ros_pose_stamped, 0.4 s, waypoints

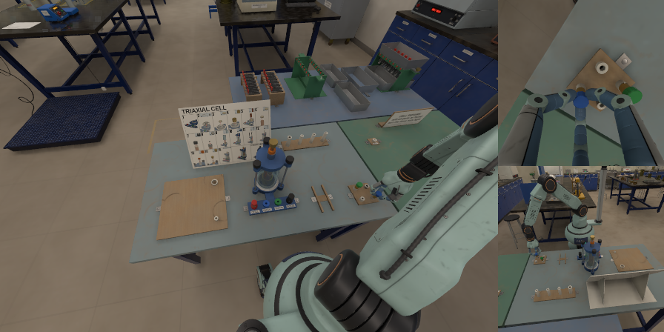R 261 -418 48, 1 1 -100, 99 17 1, 18, tips 0 -17 146, 14 8 146, -16 8 146. Base. Camera 41 198 718, 56 -9 -82, -16 -99 0
pose: {position: {x: 0.2607, y: -0.4176, z: 0.0475}, orientation: {x: 0.644, y: 0.765, z: 0.005, w: 0.000}}
gripper: {position: 0.0184}
thumb: {thumb_x: 0.0000, thumb_y: -0.0167, thumb_z: 0.1457}
index: {index_x: 0.0145, index_y: 0.0080, index_z: 0.1465}
middle: {middle_x: -0.0163, middle_y: 0.0085, middle_z: 0.1463}
base: {forward: 0.0000, left: 0.0000, turn_left: 0.000}

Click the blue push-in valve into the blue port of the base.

pose: {position: {x: 0.2592, y: -0.4102, z: 0.0746}, orientation: {x: 0.644, y: 0.765, z: 0.005, w: 0.000}}
gripper: {position: 0.0035}
thumb: {thumb_x: 0.0000, thumb_y: -0.0074, thumb_z: 0.1412}
index: {index_x: 0.0013, index_y: 0.0005, index_z: 0.1390}
middle: {middle_x: -0.0029, middle_y: 0.0014, middle_z: 0.1394}
